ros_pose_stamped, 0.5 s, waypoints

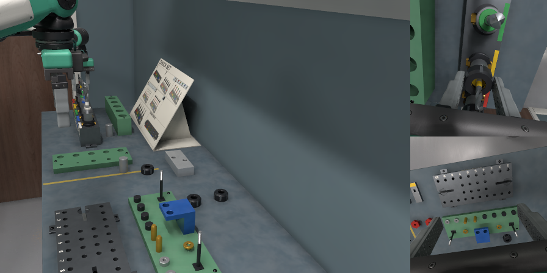R 461 -424 334, 0 0 -100, 0 100 0, 110. L 578 432 152, 0 0 -100, -100 5 0, 41. Base. Camera 436 -1146 568, 39 84 -38, 91 -40 6
right_pose: {position: {x: 0.4612, y: -0.4242, z: 0.3341}, orientation: {x: 0.000, y: 1.000, z: 0.000, w: 0.002}}
right_gripper: {position: 0.1100}
left_pose: {position: {x: 0.5777, y: 0.4323, z: 0.1523}, orientation: {x: 0.691, y: -0.723, z: 0.000, w: 0.002}}
left_gripper: {position: 0.0414}
base: {forward: 0.0000, left: 0.0000, turn_left: 0.000}

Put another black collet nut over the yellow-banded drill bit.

right_pose: {position: {x: 0.4609, y: -0.4242, z: 0.3338}, orientation: {x: 0.000, y: 1.000, z: 0.000, w: 0.002}}
left_pose: {position: {x: 0.5771, y: 0.4317, z: 0.1466}, orientation: {x: 0.691, y: -0.723, z: 0.001, w: 0.001}}
left_gripper: {position: 0.0314}
base: {forward: 0.0000, left: 0.0001, turn_left: 0.000}
